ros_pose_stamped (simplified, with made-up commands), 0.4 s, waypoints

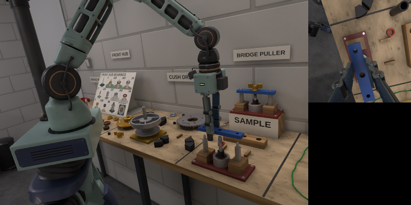R 486 -56 144, -1 1 -100, 77 63 0, 27. Base. Camera 255 -687 436, 8 96 -27, 98 -12 -14
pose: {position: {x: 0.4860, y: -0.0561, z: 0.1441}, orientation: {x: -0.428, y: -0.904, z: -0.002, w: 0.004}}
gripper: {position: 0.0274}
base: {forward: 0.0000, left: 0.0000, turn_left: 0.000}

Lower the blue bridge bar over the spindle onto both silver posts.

pose: {position: {x: 0.4857, y: -0.0581, z: 0.1421}, orientation: {x: -0.428, y: -0.904, z: -0.002, w: 0.003}}
gripper: {position: 0.0000}
base: {forward: -0.0002, left: 0.0002, turn_left: 0.000}
